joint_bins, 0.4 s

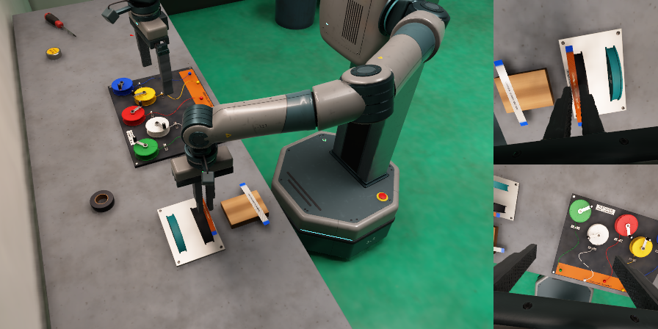R joints 110 2 -100 48 -69 97 -134, 735 -7 262, 0 0 -100, 0 -100 0, 128. L joints 102 31 -112 63 106 -78 -70, 768 298 81, 3 -1 -100, 99 -16 3, 13. Torso joints 613. Camera 1016 908 939, -35 -58 -74, -86 51 0

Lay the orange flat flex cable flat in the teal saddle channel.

128 128 128 128 128 128 128 255 108 89 139 39 130 118 87 25 128
